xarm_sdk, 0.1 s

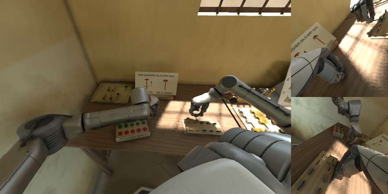R 277 -513 870, -15 14 -98, 65 76 0, 0, tips 19 46 122, 19 58 123, 7 48 69, -11 46 62. L 455 -339 846, 0 0 -100, -34 94 0, 2, tips 17 -40 133, 25 -59 135, 7 -56 135, -10 -43 67. Base. Head -34 43. Camera 121 -51 1387, 60 -41 -68, -57 -82 0
right.set_servo_cartesian([277.3, -513.1, 869.6, 179.8, -11.7, 139.5])
right.set_gripper_position(0)
right.move_thumb(18.9, 46.1, 122.4)
right.move_index(19.4, 58.0, 123.3)
right.move_middle(7.3, 48.3, 69.2)
right.move_ring(-10.6, 46.3, 61.9)
left.set_servo_cartesian([454.6, -338.8, 846.5, -179.9, -0.1, -160.0])
left.set_gripper_position(14)
left.move_thumb(16.8, -39.7, 133.5)
left.move_index(25.5, -58.8, 134.9)
left.move_middle(6.8, -56.4, 135.0)
left.move_ring(-10.4, -43.4, 67.3)
base.move(0.0, 0.0, 0.0)
head.move(-34.5, 43.0)

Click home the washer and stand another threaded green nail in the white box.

right.set_servo_cartesian([277.1, -513.3, 874.5, 179.9, -13.3, 139.4])
right.move_thumb(17.9, 50.7, 120.0)
right.move_index(19.5, 56.0, 122.6)
right.move_middle(7.2, 48.4, 69.2)
right.move_ring(-10.5, 46.3, 61.9)
left.set_servo_cartesian([454.8, -338.8, 846.4, -179.9, -0.1, -160.0])
left.set_gripper_position(0)
left.move_thumb(18.8, -61.7, 125.5)
left.move_index(23.2, -47.9, 130.2)
left.move_middle(5.8, -44.5, 129.0)
left.move_ring(-10.4, -43.4, 64.3)
